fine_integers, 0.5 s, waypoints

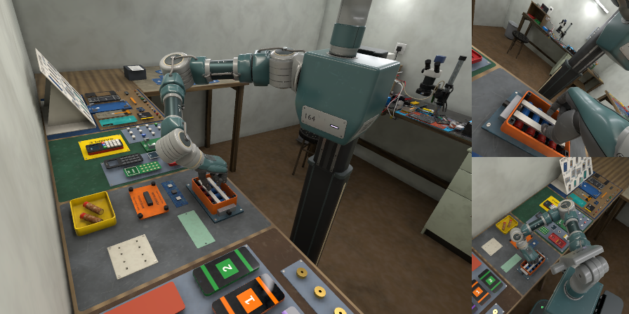R 314 -186 59, -14 3 -99, -97 21 15, 9, tips 15 29 125, 15 63 125, 7 43 69, -10 41 62, -21 39 56. Base. Camera 792 326 591, -64 -57 -52, -70 71 8
31373,-18565,5874,19115,-23698,-1718,871,1518,2945,12473,1520,6309,12526,664,4322,6910,-978,4093,6180,-2131,3918,5595,0,0,0

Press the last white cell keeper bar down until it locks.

31145,-18561,4170,19073,-23663,-1744,823,1501,2960,12474,1532,6340,12521,668,4304,7248,-983,3991,6568,-2154,3920,5908,-7,4,0
